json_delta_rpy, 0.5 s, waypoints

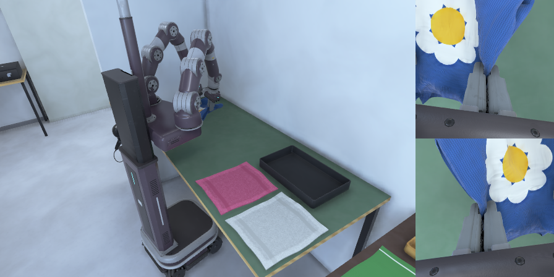R 391 56 947, -1 26 -97, 0 97 26, 7. L 388 173 947, 1 -25 -97, 0 97 -25, 6. Base. Camera -524 -1113 1629, 51 69 -52, 77 -63 -7

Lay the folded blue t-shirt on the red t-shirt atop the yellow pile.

{"right": {"position": {"x": -1.9, "y": 1.8, "z": 0.8}, "rotation": {"roll": -0.1, "pitch": -0.1, "yaw": 0.0}, "grip": 0.05}, "left": {"position": {"x": -2.1, "y": 1.7, "z": 0.6}, "rotation": {"roll": -0.4, "pitch": -0.1, "yaw": -0.1}, "grip": 0.05}, "base": {"forward": -43.4, "left": 80.1, "turn_left": -2.0}}
